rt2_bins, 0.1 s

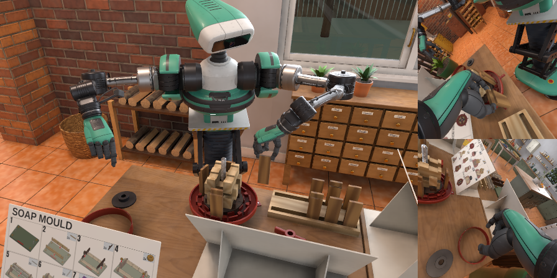R 506 -368 1052, 1 0 -100, 86 51 1, 28, tips 15 17 124, 15 77 125, 6 43 74, -10 40 66, -21 39 60. L 435 138 997, 1 0 -100, 36 93 1, 21, tips 15 -21 124, 15 -71 125, 7 -45 63, -10 -42 56, -22 -42 51. Base. Camera 1321 -71 1598, -86 2 -51, 3 100 -2

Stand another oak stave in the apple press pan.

0 128 128 128 128 128 128 180 128 128 128 128 128 128 128 128 128 128 128 128 128 128 128 115 112 130 127 124 140 239 128 128 128 128 128 128 128 128 128 128 128 128 128 128 128 128 128 128
